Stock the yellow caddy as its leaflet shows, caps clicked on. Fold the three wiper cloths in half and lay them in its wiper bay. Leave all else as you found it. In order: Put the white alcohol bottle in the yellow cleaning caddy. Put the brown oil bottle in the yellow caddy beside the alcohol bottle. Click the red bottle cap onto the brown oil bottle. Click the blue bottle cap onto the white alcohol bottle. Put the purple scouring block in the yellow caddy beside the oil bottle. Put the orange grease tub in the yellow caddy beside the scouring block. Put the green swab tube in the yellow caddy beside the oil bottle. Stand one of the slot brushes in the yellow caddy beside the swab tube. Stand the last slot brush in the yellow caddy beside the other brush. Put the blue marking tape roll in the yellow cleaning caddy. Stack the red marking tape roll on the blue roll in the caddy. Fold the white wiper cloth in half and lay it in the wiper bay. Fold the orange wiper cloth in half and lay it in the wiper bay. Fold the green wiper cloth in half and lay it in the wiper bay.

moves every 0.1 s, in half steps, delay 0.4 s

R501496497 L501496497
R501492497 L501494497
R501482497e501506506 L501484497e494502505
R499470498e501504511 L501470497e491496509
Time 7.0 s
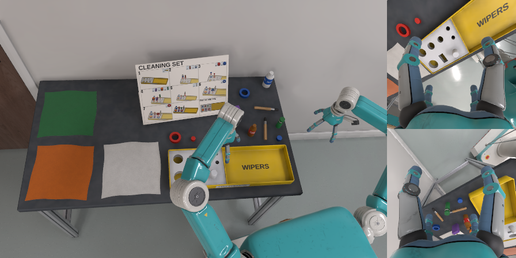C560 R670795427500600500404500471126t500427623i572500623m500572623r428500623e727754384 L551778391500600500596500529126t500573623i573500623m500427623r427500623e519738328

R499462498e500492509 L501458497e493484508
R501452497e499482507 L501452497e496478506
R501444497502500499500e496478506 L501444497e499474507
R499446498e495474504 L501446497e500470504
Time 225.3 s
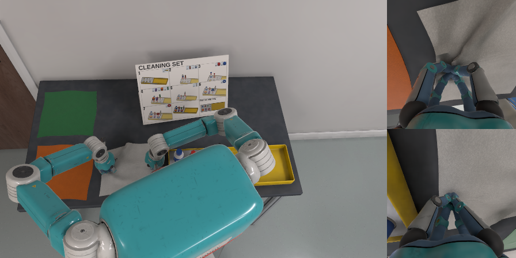C560 R485837391486599499423490563000t500495625i504500627m500506628r497500627e559778416 L438838386514599501563490577000t500506618i508500619m500494618r496500617e391750337

hold
hold
hold
hold
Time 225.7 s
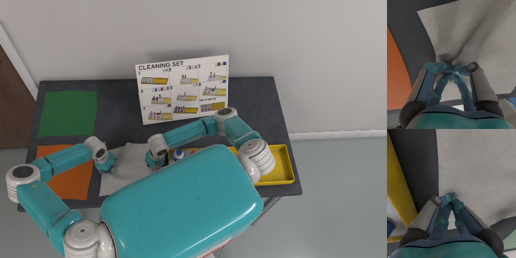C560 R485837391486599499423490563000t500495625i504500627m500506628r497500627e559778416 L438838386514599501563490577000t500506618i508500619m500494618r496500617e391750337

hold
hold
hold
hold
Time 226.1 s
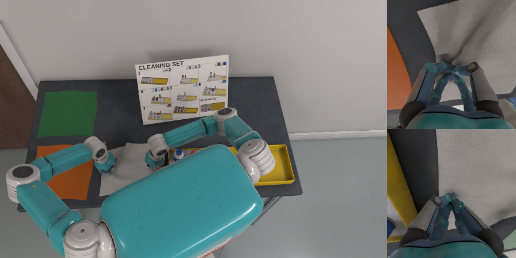C560 R485837391486599499423490563000t500495625i504500627m500506628r497500627e559778416 L438838386514599501563490577000t500506618i508500619m500494618r496500617e391750337

hold
hold
hold
hold
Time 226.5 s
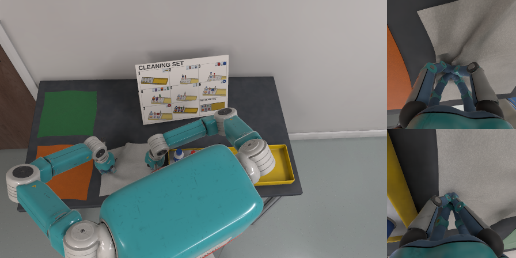C560 R485837391486599499423490563000t500495625i504500627m500506628r497500627e559778416 L438838386514599501563490577000t500506618i508500619m500494618r496500617e391750337

hold
Rt500536466i449500444m500447443r550500444
R502492499t500532471i451500449m500450449r548500450
R499488498t500520485i466500472m500464472r533500473
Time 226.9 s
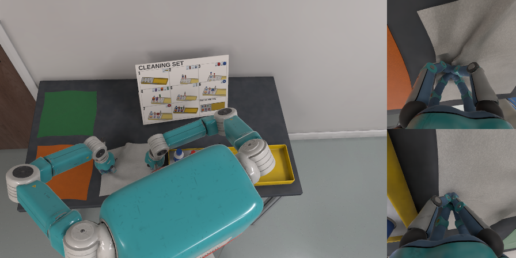C560 R485837391486599499423490563000t500495625i504500627m500506628r497500627e559778416 L438838386514599501563490577000t500506618i508500619m500494618r496500617e391750337

R496490497t500499496i490500489m500488489r509500490
R495494498t500500498i501500496m500500495r498500496
R493498499t500493499i509500497m500508496r490500497
R493498499t500499500i503500498m500502497r496500498
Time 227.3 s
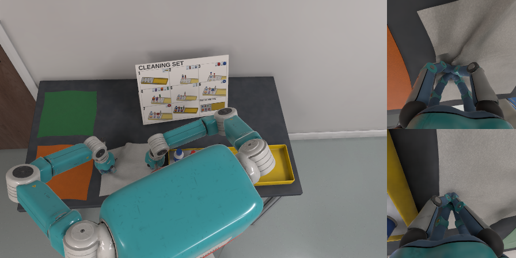C560 R485836391486599499423490563000t500495625i504500627m500506628r496500627e559778417 L438838386514599501563490577000t500506618i508500619m500494618r496500617e391750337

R493498499t500491500i510500499m500508498r490500499
R493498499t500497500i504500500m500503500r496500500
R492498497t500491500i510500500m500510500r490500500
R492498497t500497500i504500500m500504500r496500500
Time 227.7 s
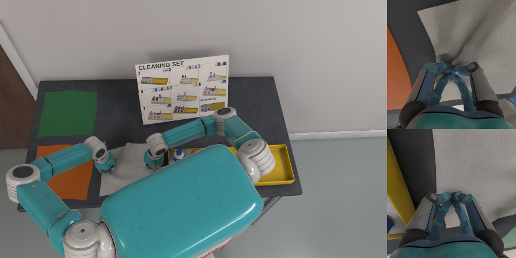C560 R483836391486599499423490563007t500490623i509500624m500510624r491500623e558777417 L438838386514599501563490577000t500506618i508500619m500494618r496500617e391750337

R495498498t500492500i509500500m500509500r491500500
R495498498t500497500i504500500m500504500r496500500
R493498499t500492500i508500500m500508500r492500500
R493498499t500497500i504500500m500504500r496500500
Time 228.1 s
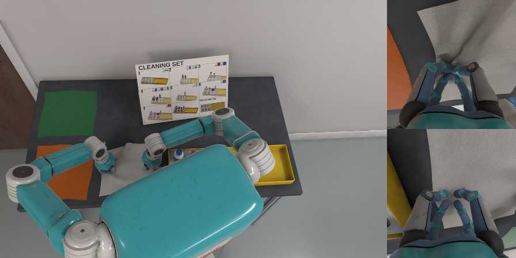C560 R481836391486599499423490563021t500483623i517500623m500517623r484500623e556777416 L438838386514599501563490577000t500506618i508500619m500494618r496500617e391750337

R493498499t500493500i508500500m500508500r492500500
R493498499t500497500i504500500m500504500r496500500
R493498499t500493500i507500500m500507500r493500500
R492498497t500497500i504500500m500503500r496500500
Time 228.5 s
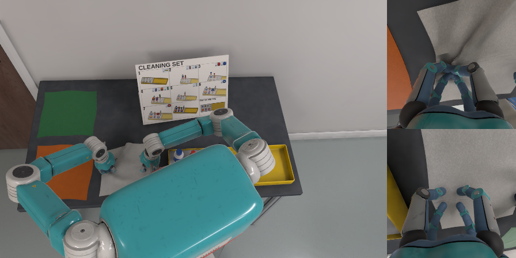C560 R480836391486599499423490563035t500476623i523500623m500524623r477500623e555777416 L438838386514599501563490577000t500506618i508500619m500494618r496500617e391750337

R492496497t500493500i507500500m500507500r493500500
R493496499t500497500i504500500m500504500r496500500
R493498499t500493500i507500500m500507500r493500500
R495498498i505500500r495500500
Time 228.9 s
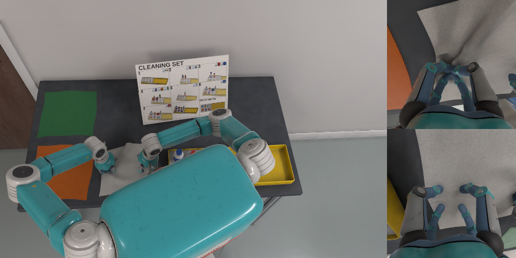C560 R478836391486599499423490563047t500470623i530500623m500530623r470500623e553777415 L438838386514599501563490577000t500506618i508500619m500494618r496500617e391750337

R497498499
Rt500499500
hold
hold
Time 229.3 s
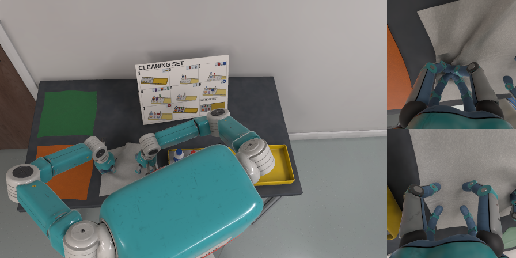C560 R476836391486599499423490563059t500463623i536500623m500536623r464500623e551777415 L438838386514599501563490577000t500506618i508500619m500494618r496500617e391750337

R501500497
R501502497
R501504497
R500504500
R500504500
R500504500
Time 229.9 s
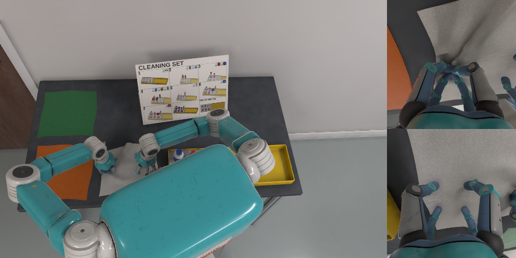C560 R476837391486599499423490563064t500461623i539500623m500538623r461500623e551777415 L438838386514599501563490577000t500506618i508500619m500494618r496500617e391750337

hold
R500504500
hold
Rr500500501
Ri499500500
R502504499t500507499i490500498m500490498r510500499
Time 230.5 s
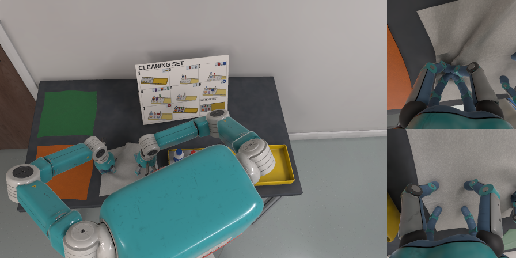C560 R476837391487599499423491563064t500461623i539500623m500538623r461500623e551778414 L438838386514599501563490577000t500506618i508500619m500494618r496500617e391750337

R504506500t500515496i478500494m500479494r521500495
Rt500526490i466500485m500466485r536500485
R503504501t500530487i465500481m500465481r537500480
R503500501t500492504i514500506m500514506r487500505
R504496500t500484509i524500512m500523512r477500512
R504496498t500482508i524500511r476500511
R505500497t500493503i508500503m500507503r489500504
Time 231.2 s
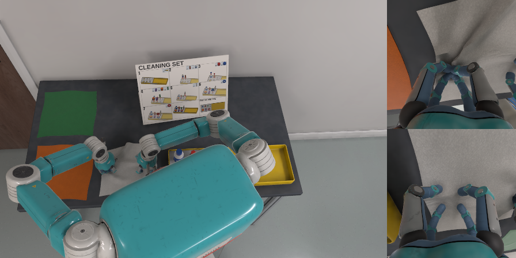C560 R477838391487599499423491563031t500475619i519500618m500519617r480500618e551778414 L438838386514599501563490577000t500506618i508500619m500494618r496500617e391750337

R508502498t500494502
Rt500497502m500499500r497500502
R508504498t500503499i491500497m500491497r506500498
R509504500t500510497i481500493m500482493r516500494
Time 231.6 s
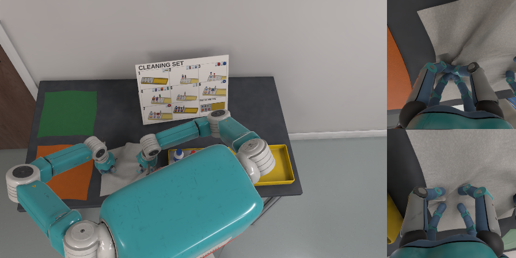C560 R477838391486599499423490563039t500475622i527500623m500528623r475500622e552778414 L438838386514599501563490577000t500506618i508500619m500494618r496500617e391750337

R509504500t500518492i472500486m500472486r527500486
Rt500523488i469500481m500470481r531500481
R504498498t500518490i478500486m500478486r522500486
R505498497t500509496i489500495m500488495r512500495
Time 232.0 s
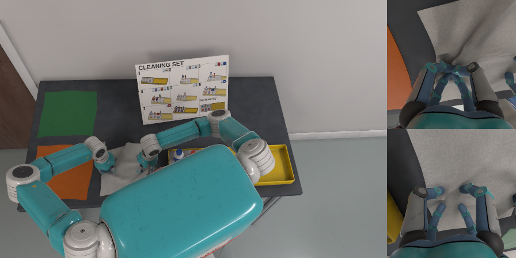C560 R477838391486599499423490563039t500475622i527500623m500527623r475500622e553778415 L438838386514599501563490577000t500506618i508500619m500494618r496500617e391750337

R506498499t500507498i492500497m500491497r509500497
R504498500t500505499i495500499m500494498r506500499
Rt500503500i498500501m500498500r502500501
Rt500501500i501500502m500500501r499500501
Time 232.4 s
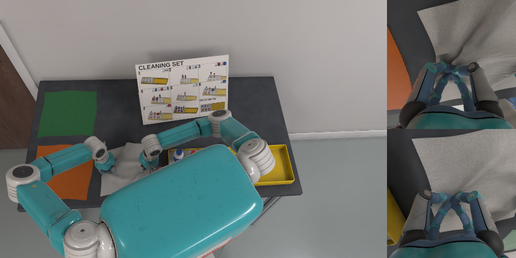C560 R478838391486599499423490563004t500489617i506500614m500507614r494500614e553778415 L438838386514599501563490577000t500506618i508500619m500494618r496500617e391750337

Rt500500501i503500502m500502502r498500502
Rt500499501i504500503m500503502r496500503
Ri505500503m500504503r496500503
Rt500498501r496500502
Rt500498502i504500502m500503502r497500502
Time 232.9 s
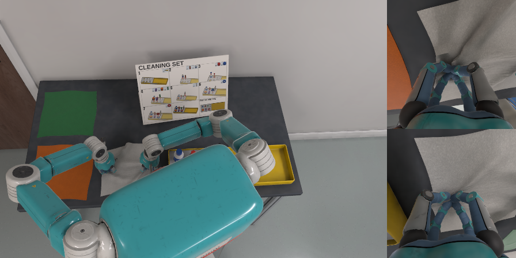C560 R479838391486599499423490563008t500488620i508500618m500509619r492500618e554778415 L438838386514599501563490577000t500506618i508500619m500494618r496500617e391750337

Rt500497502r497500502
Rm500502500
Ri502500501m500502501r497500501
R504500498t500498502i501500502m500500501r498500502
Rt500503499i492500496m500491496r507500497
R504502498t500511494i480500488m500479488r518500489
Rt500515491i476500483m500475483r523500484
Rt500516490i478500484m500479485r524500483
R503500501t500525480i469500470m500473473r533500468
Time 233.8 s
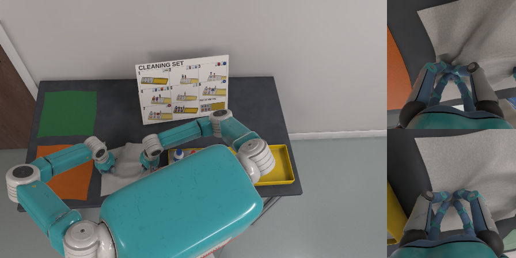C560 R479838391486599499423490563014t500488621i514500622m500515623r488500621e554778415 L438838386514599501563490577000t500506618i508500619m500494618r496500617e391750337

R504500500t500526478i468500467m500471470r534500465
Ri467500467
hold
Rt500526479r534500465
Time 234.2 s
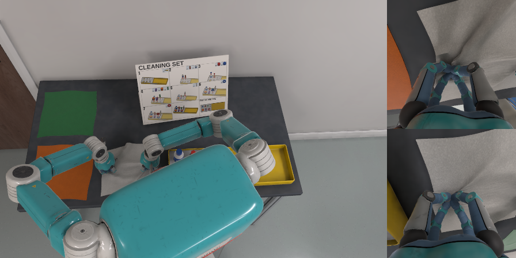C560 R480839391486599499423490563000t500490620i507500619m500504617r493500620e554778415 L438838386514599501563490577000t500506618i508500619m500494618r496500617e391750337

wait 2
R502494499 L502492499
R502488499 L502488499
R502480499 L500480500
R500476500 L499476498
R500474500 L501474497
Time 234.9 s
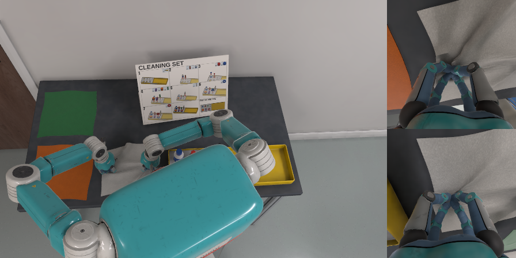C560 R480839391486599499423490563000t500491620i506500619m500504617r493500619e555779415 L438838386514599501563490577000t500506618i508500619m500494618r496500617e391750337

R502474499 L502474499
R502474499 L502474499
R500474500 L499476498
R499474498 L499476498
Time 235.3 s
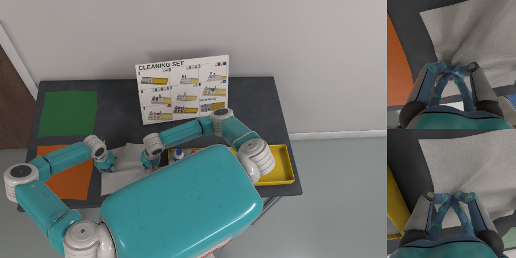C560 R480835391486599499423490563000t500491620i506500619m500504617r493500620e555777416 L438835386514599501563490577000t500506618i508500619m500494618r496500617e390748336

R501474497 L502474499
R502474499 L502474499
R502474499 L499476498
R501474497 L499476498
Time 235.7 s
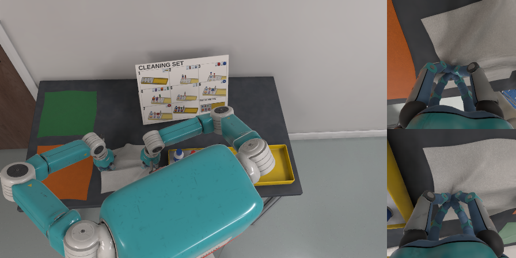C560 R480830391486599499423490563000t500491620i506500619m500504617r493500620e555776417 L438830386514599501563490577000t500506618i508500619m500494618r496500617e389745336

R501474497 L500476500
R502480499 L502478499
R500486500 L501484497
R499490498
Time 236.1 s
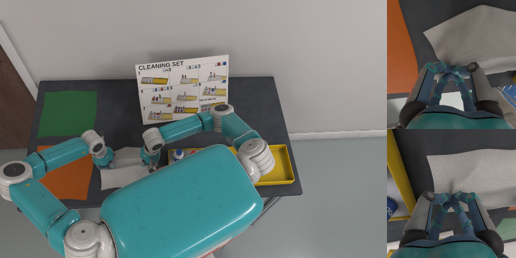C560 R480825391486599499423490563000t500491620i506500619m500504617r493500620e554774418 L438825386514599501563490577000t500506618i508500619m500494618r496500617e388742336

L500496500
hold
R502498499
R502496499 L501496497
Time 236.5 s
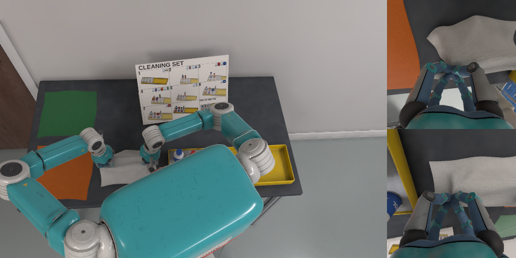C560 R480821391486599499423490563000t500491620i506500619m500504617r493500620e554772419 L438821386514599501563490577000t500506618i508500619m500494618r496500617e387739335

R502488499 L501488497
R502478499e497486508 L502476499
R502466499 L500464500
R501454497 L499454498
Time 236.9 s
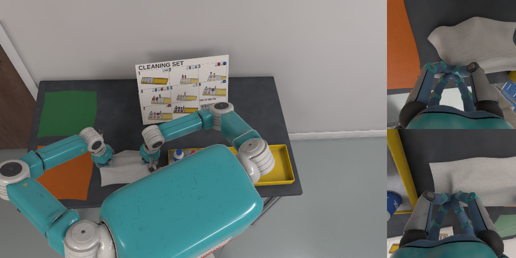C560 R480821391486599499423490563000t500491620i506500619m500504617r493500620e553772419 L438820386514599501563490577000t500506618i508500619m500494618r496500617e387739335

R502444499 L501444497
R502438499 L502438499
R502440504499496498500 L505438497500496500500
R504442509499492498500 L506440495500492500500
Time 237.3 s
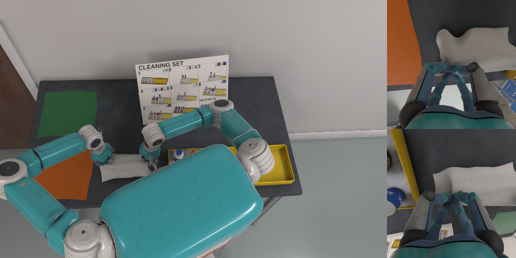C560 R480815391486599499423490563000t500491620i506500619m500504617r493500620e553770421 L438815386514599501563490577000t500506618i508500619m500494618r496500617e387737335

R506444513500488500500 L508444494500488500500
R507446514500486500500 L510446493500484500500
R509448518500484500500 L513448494500482500500e502464499
R510450520500482500500 L514450493500482500500
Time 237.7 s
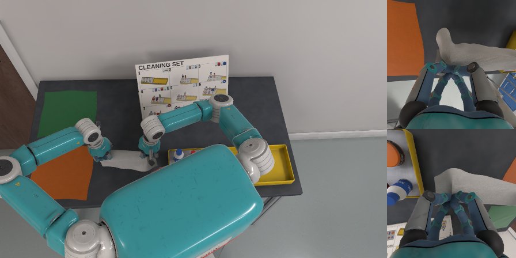C560 R480802392486599498422490561000t500491620i506500619m500504617r493500620e551764423 L439802386514599502561490579000t500506618i508500619m500494618r496500617e385730334

R508450521500480500500 L516450492498482501500
R507450519500480500500e509448518 L516448492500482500500
R507452519502482499500e510438520 L516450492500482500500
R505452520502482499500e507448514 L517452494500482500500
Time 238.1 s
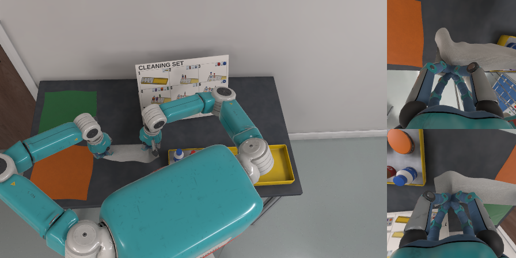C560 R482791396486599496415490552000t500491620i506500619m500504617r493500620e551757427 L441791385513599504551490585000t500506618i508500619m500494618r496500617e385722333

R505456515500484500500 L515456495500482500500i466500466
R504460513500486500500 L513460496500484500500
R503470510500490500500 L511470495500490500500
R501478506500492500500 L507478497500494500500
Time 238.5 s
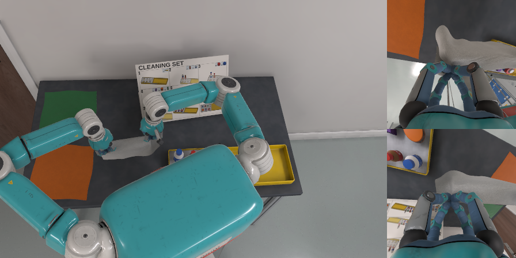C560 R483781400487599495409490539000t500491620i506500618m500504617r493500619e553747431 L444780383513599505539490592000t500506618i508500619m500494618r496500617e385716333

R502488504 L504488498500496500500
hold
hold
R501498497
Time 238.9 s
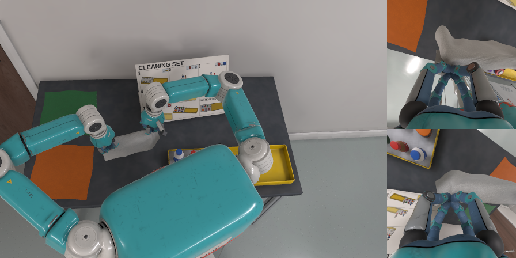C560 R484773403487599494405490530000t500491620i506500618m500504617r493500619e554741432 L447773383512599506530490595000t500506618i508500619m500494618r496500617e386711333

hold
hold
R501498497
hold
